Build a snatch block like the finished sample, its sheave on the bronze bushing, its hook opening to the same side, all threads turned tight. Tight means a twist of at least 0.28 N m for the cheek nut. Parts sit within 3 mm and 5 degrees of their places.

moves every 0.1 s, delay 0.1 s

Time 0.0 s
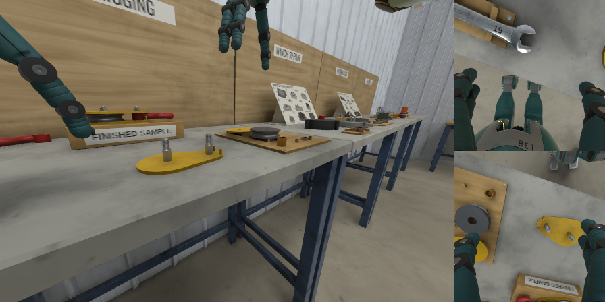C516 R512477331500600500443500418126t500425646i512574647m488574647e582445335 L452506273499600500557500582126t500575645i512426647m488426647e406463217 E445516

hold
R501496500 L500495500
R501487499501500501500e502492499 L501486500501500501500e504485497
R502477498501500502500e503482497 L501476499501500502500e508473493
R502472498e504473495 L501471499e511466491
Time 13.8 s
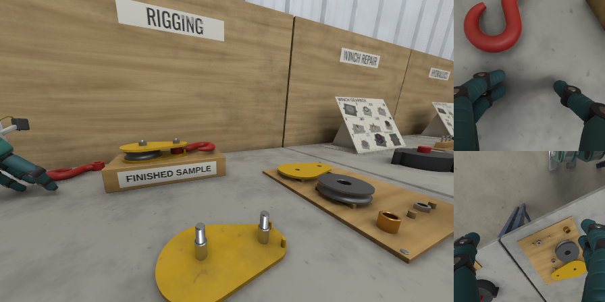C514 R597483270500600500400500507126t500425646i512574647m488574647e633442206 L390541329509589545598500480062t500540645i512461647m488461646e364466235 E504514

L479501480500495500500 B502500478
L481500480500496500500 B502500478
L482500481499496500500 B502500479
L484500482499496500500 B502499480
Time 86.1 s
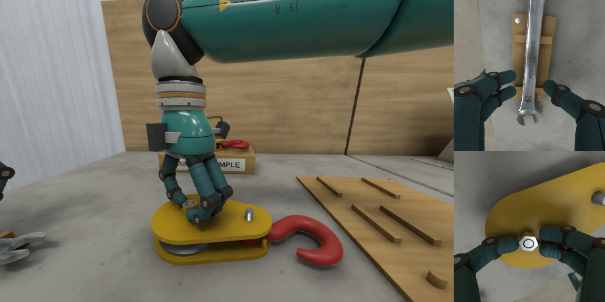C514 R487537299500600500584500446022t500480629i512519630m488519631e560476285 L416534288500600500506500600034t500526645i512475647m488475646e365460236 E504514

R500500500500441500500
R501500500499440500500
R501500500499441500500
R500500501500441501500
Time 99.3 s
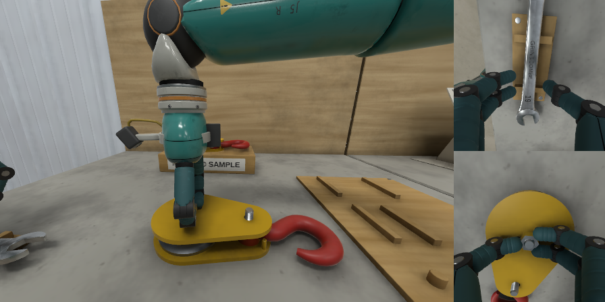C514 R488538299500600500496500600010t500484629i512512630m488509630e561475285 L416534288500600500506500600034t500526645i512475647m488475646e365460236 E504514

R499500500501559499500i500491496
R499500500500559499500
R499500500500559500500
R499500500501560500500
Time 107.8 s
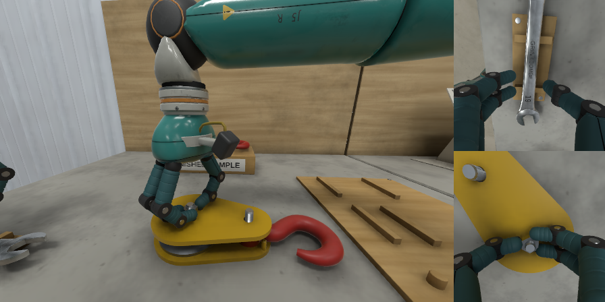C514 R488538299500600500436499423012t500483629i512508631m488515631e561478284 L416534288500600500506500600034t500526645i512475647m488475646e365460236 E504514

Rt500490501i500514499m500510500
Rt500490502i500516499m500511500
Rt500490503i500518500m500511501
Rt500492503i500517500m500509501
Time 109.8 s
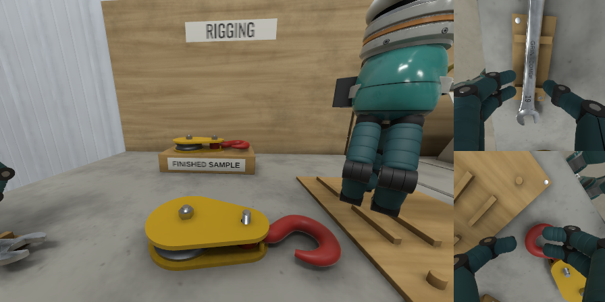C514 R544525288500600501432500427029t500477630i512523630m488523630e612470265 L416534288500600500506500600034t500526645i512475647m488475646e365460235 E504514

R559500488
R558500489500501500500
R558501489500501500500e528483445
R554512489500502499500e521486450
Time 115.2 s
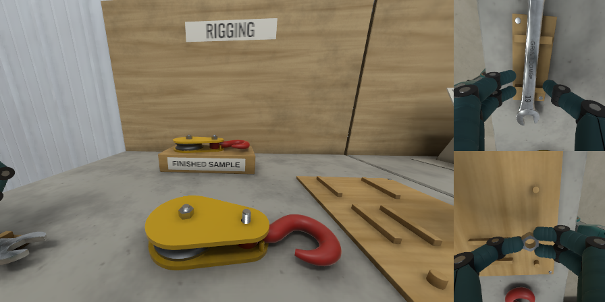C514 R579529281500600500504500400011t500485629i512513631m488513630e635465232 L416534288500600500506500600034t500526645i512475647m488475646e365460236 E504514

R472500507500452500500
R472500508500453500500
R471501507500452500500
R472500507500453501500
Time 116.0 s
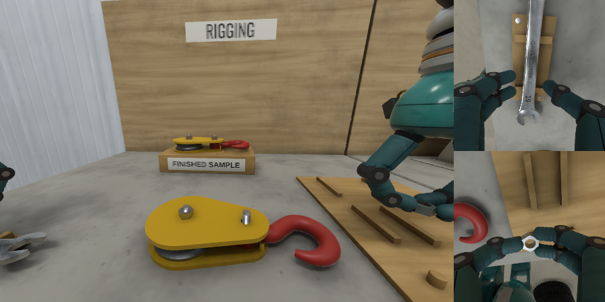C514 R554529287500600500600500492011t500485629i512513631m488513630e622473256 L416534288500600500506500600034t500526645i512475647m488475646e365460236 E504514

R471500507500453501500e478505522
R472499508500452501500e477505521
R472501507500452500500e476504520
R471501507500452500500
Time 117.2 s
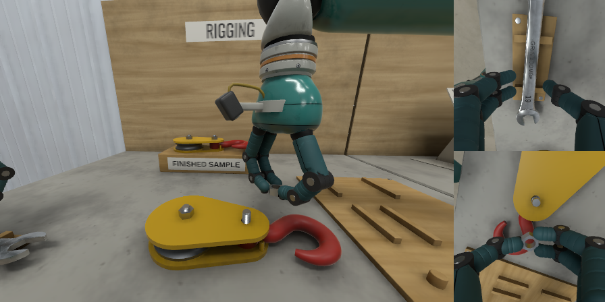C514 R517529297500600500451500587011t500485629i512512631m488513631e589477279 L416534288500600500506500600034t500526645i512475647m488475646e365460236 E504514

R487511503501475500500
R494508502501487500500
R498503500
hold
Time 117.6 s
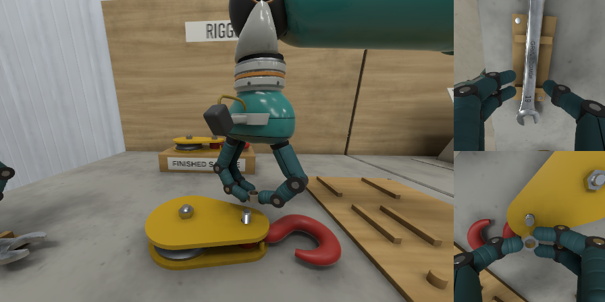C514 R511532298500600500420500560011t500485629i512512631m488513631e583478281 L416534288500600500506500600034t500526645i512475647m488475646e365460236 E504514

R500500500500500500500
hold
Rt500504499i500495496m500495497
R499500498
R497501496
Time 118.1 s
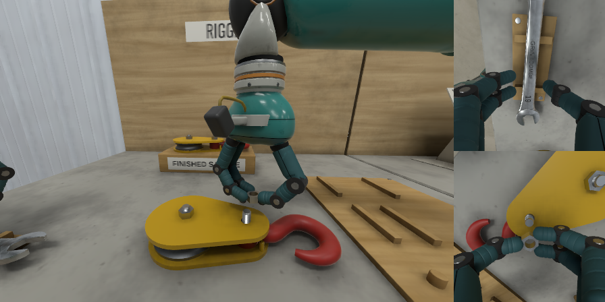C514 R511532298500600500420500560011t500485629i512512631m488513631e583479281 L416534288500600500506500600034t500526645i512475647m488475646e365460236 E504514

R496502496
R497502496
R497502495
R496501495
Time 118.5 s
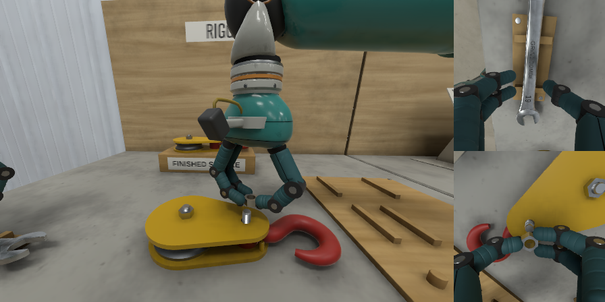C514 R510533297500600500420500560011t500484629i512512630m488513630e582479281 L416534288500600500506500600034t500526645i512475647m488475646e365460236 E504514

R496501496
R497502497
R499504498
R500505499
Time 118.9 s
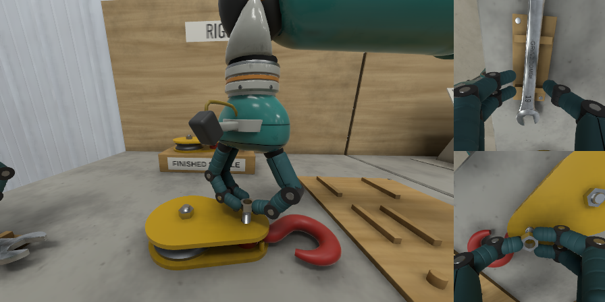C514 R508534295500600500420500560011t500484629i512512630m488513630e581479282 L416534288500600500506500600034t500526645i512475647m488475646e365460236 E504514

R500506500
R500506500
R500505500
R500503500
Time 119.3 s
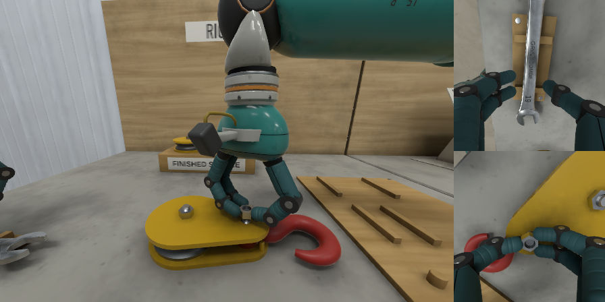C514 R508536295500600500420500560011t500484629i512512630m488513630e581481281 L416534288500600500506500600034t500526645i512475647m488475646e365460236 E504514

hold
hold
R500502500500525500500t500505498m500495497
R500502499500550499500t500508496i500493496m500493496
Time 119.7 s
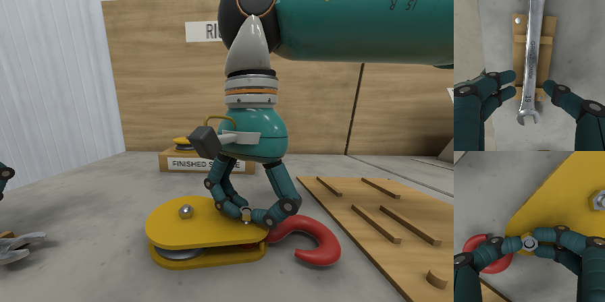C514 R508536295500600500420500560011t500484630i512512630m488513630e581481281 L416534288500600500506500600034t500526645i512475647m488475646e365460236 E504514

R500502499500559499500
R499502499500559500500m500492496
R499502499500560500500i500493497
R499502499500560500500
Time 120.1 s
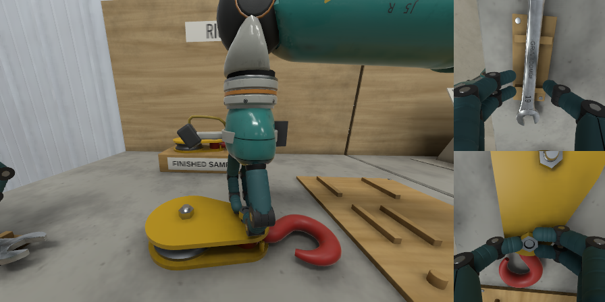C514 R508537295500600501499499600011t500484629i512512630m488513630e581482281 L416534288500600500506500600034t500526645i512475647m488475646e365460236 E504514

R499502499500560500500
R499502499500559500500
R499502499499559500500
R499502499499560500500
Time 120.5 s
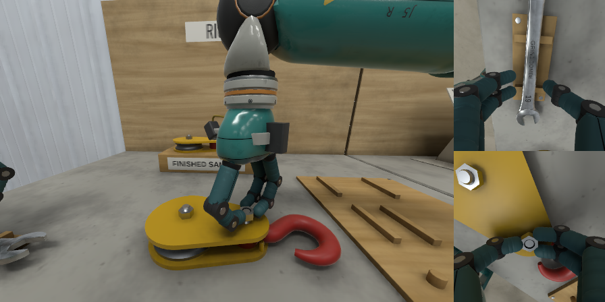C514 R508537295500600501577500564011t500484629i512512630m488513630e581484281 L416534288500600500506500600034t500526645i512475647m488475646e365460236 E504514

R499502499500560500500
R499502499500559499500
R499502499500560499500
R499502499500560500500
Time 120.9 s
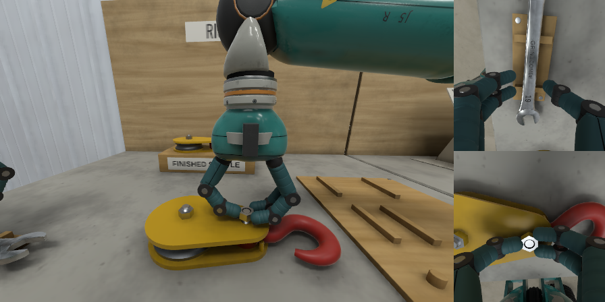C514 R508537295500600500598500480011t500484629i512512630m488513630e580486281 L416534288500600500506500600034t500526645i512475647m488475646e365460236 E504514

R499502499500559500500
R498502499500560500500
R498502499500560500500e499499500
R499502500501559500500
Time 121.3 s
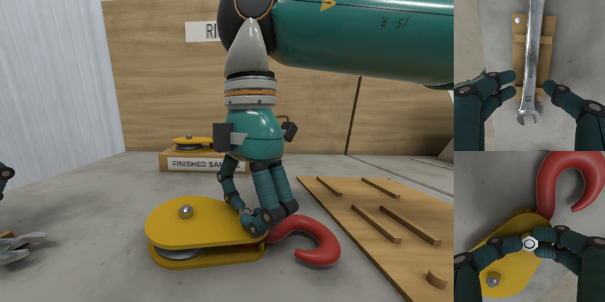C514 R508537295500600500546500411011t500484629i512512630m488513630e580488281 L416534288500600500506500600034t500526645i512475647m488475646e365460236 E504514

R499502500501560499500e500499500
R499502500500560499500
R499502500500559500500
R499502500500559500500t500506497i500495498m500494497
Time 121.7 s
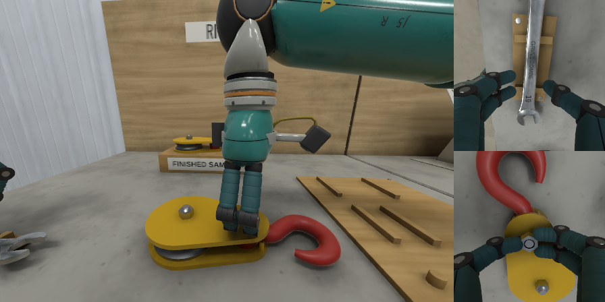C514 R508537295500600500460500409011t500484629i512512630m488513630e580487281 L416534288500600500506500600034t500526645i512475647m488475646e365460236 E504514

R499502500500560499500t500502499i500498499m500498499
R499502500500552499500t500499500i500501500m500501500
R499502500501511500500t500498500i500502500m500502500
R499501500500467500500t500497500i500504500m500504500
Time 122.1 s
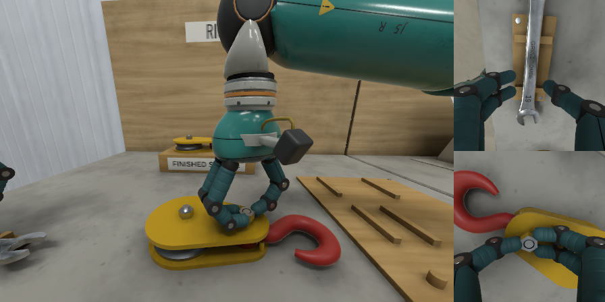C514 R508537295500600500408500461013t500483630i512512630m488513629e580490281 L416534288500600500506500600034t500526645i512475647m488475646e365460236 E504514

R499500500500445500500t500497500i500505500m500504500
R499500500500441501500t500497500
R500500499500440501500i500502500m500502500
R500500499500441500500t500500499i500502500
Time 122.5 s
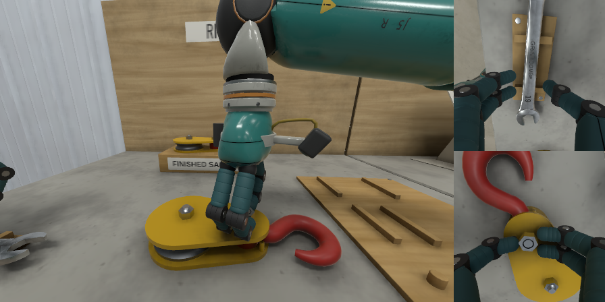C514 R507537295500600500454500411020t500479630i512516630m488516630e580488281 L416534288500600500506500600034t500526645i512475647m488475646e365460236 E504514

R500500500500441500500t500501500i500501501m500502501
R500500500499441500500i500501501
R501500500499441500500i500501501
R500500501500440501500
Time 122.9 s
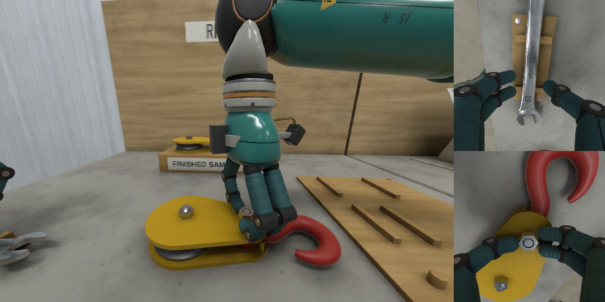C514 R507537294500600500540500408022t500479629i512518630m488518630e580485281 L416534288500600500506500600034t500526645i512475647m488475646e365460236 E504514

R500500500500441501500
R500500500500441500500
R500500500500440500500
R500500500499441501500
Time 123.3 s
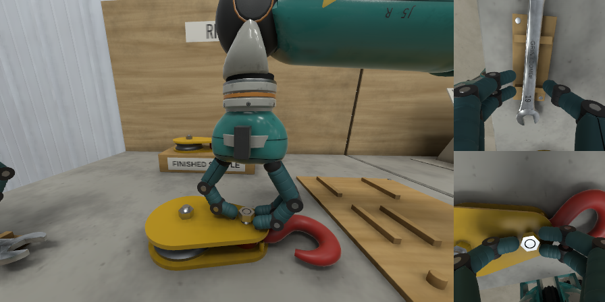C514 R508537294500600500599500485022t500480630i512518631m488519630e581483281 L416534288500600500506500600034t500526645i512475647m488475646e365460236 E504514

R500500500499441501500
R501500500500440500500
R501500500500440500500
R500500500500441500500
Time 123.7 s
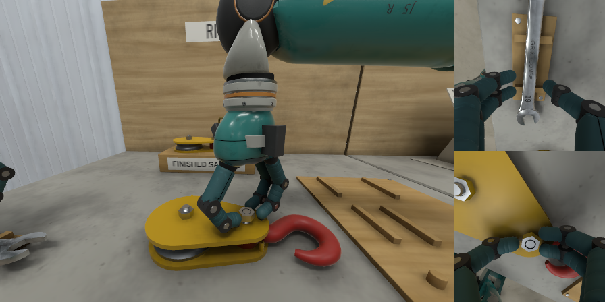C514 R508537294500600500574500568022t500480630i512519631m488519630e581482281 L416534288500600500506500600034t500526645i512475647m488475646e365460236 E504514

R500500501500441501500
R500499501499441501500
R500499500499441500500
R499500500500441500500t500505500i500496500m500496500
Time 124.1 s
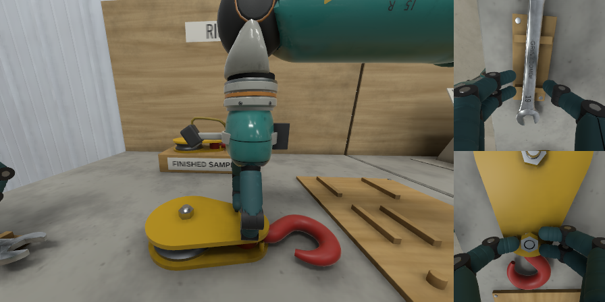C514 R508537295500600500494500600022t500480630i512519631m488519630e581480281 L416534288500600500506500600034t500526645i512475647m488475646e365460236 E504514

R500501500500441501500i500495500m500495500
R501500500500445500500t500501500i500495500m500495500
R501500501500465500500t500499499i500495500m500495500
Ri500495500m500495500
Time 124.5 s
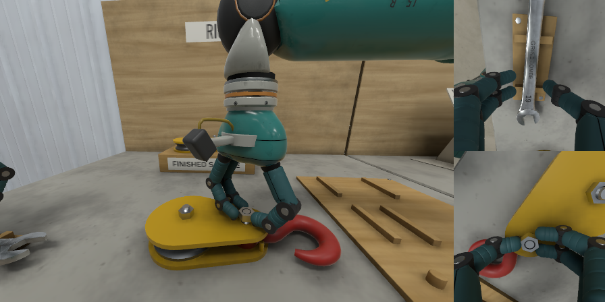C514 R508537295500600500427500568015t500483630i512515631m488515631e581479282 L416534288500600500506500600034t500526645i512475647m488475646e365460236 E504514

Ri500495500m500501500
R500500499500500500500t500502499i500499499m500499499
R500500499500504500500t500506498i500497498m500497498
R500500500500525500500t500508496i500496496m500494497
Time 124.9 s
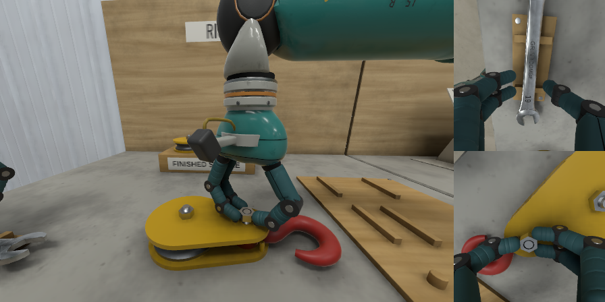C514 R508537295500600500420500560013t500482629i512511631m488513630e581479282 L416534288500600500506500600034t500526645i512475647m488475646e365460236 E504514

R500500500500547500500t500506497i500496497m500495497
R500500500500557500500t500506498i500495498m500494498
R500500499500558499500t500507498i500495498m500494498
R500500499500559499500t500507497i500494498
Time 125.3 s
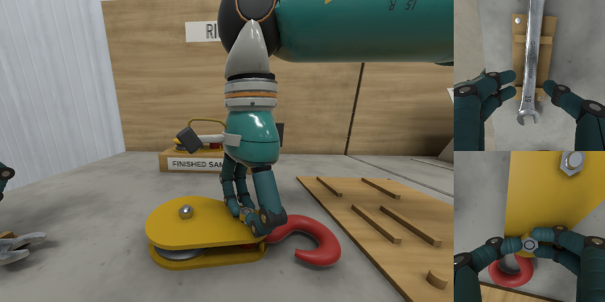C514 R508537295500600500466500594010t500484628i512511630m488512630e581480281 L416534288500600500506500600034t500526645i512475647m488475646e365460236 E504514

R499500499500559500500t500508496i500493496m500492496
R499500500501559500500
R500500499501559499500t500508496i500492496m500491496
R499500499500560500500
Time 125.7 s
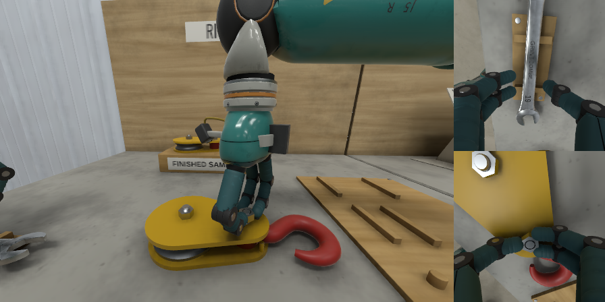C514 R508537295500600500561500579009t500485629i512510630m488511630e581481281 L416534288500600500506500600034t500526645i512475647m488475646e365460236 E504514

R499500499500559500500
R500500499500559500500
R499500499500560499500
R499500499500560499500
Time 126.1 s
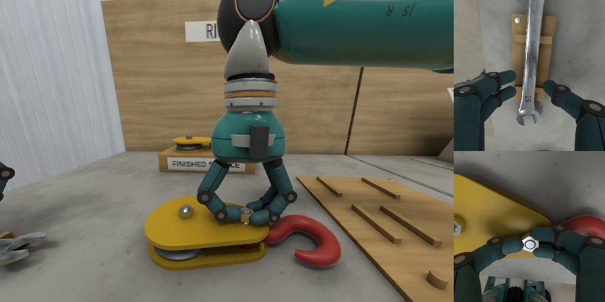C514 R508537295500600500600500502009t500485629i512511630m488511630e581482281 L416534288500600500506500600034t500526645i512475647m488475646e365460236 E504514

R499500499501559499500
R499500499501559500500
R499500499500559500500
R499500499500559500500e498509500
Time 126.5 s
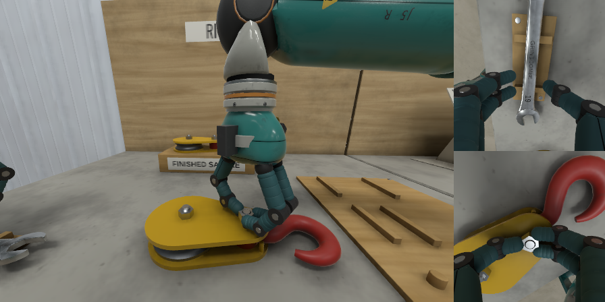C514 R508537295500600500572500431009t500485629i512511630m488511630e581484281 L416534288500600500506500600034t500526645i512475647m488475646e365460236 E504514

R499500499500559499500
R499500499500559499500
R499500499501559499500
R499500500501559500500
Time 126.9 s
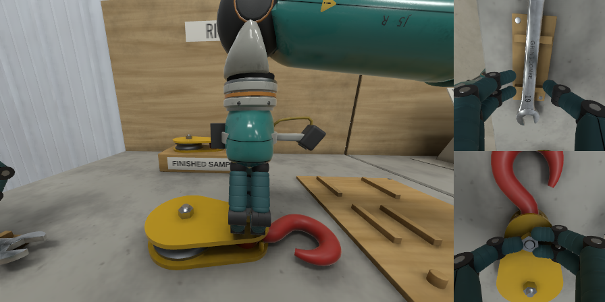C514 R508537295500600500481500402009t500485629i512510630m488510630e580487281 L416534288500600500506500600034t500526645i512475647m488475646e365460236 E504514

R499500500500560500500t500507497i500495498m500494497
R499500500500559500500t500502499i500498499m500498499
R499500500500551499500t500499500i500501500m500501500
R499501500500510500500t500498500i500502500m500502500
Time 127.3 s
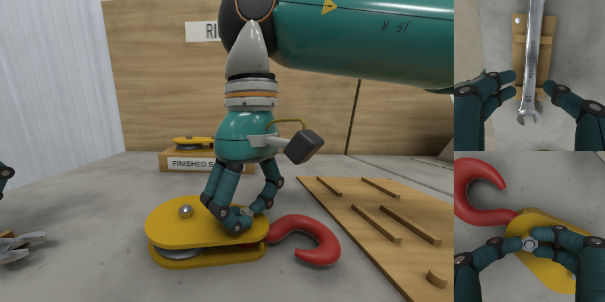C514 R508537295500600500417500444009t500484629i512510631m488511630e580489281 L416534288500600500506500600034t500526645i512475647m488475646e365460236 E504514

R499501500500465500500t500497500i500503500m500503500
R499500500500445500500t500496500i500505500m500505500
R499500500500441500500t500496500i500508500m500508500
R500500499500441500500t500497500i500506500m500506500
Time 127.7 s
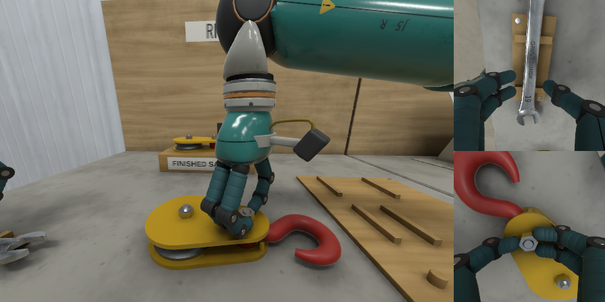C514 R507537295500600500444500417018t500479630i512514631m488515631e580488281 L416534288500600500506500600034t500526645i512475647m488475646e365460236 E504514

R500500499499441501500t500499500m500503500
R500500500499441501500t500502500
R501500500500440500500
R501500500500440500500
